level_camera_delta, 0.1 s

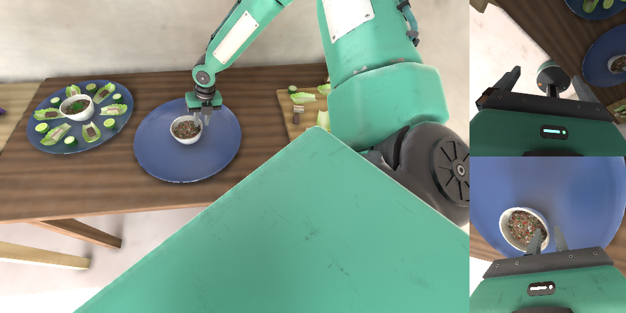R -119 580 508, -20 98 -7, 92 21 34, 26. L -511 292 224, 0 100 0, 76 0 64, 110. Head -40 58. Camera 643, 0 85 53, 100 0 0

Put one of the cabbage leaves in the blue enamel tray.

R506473502500500500538 L500500500
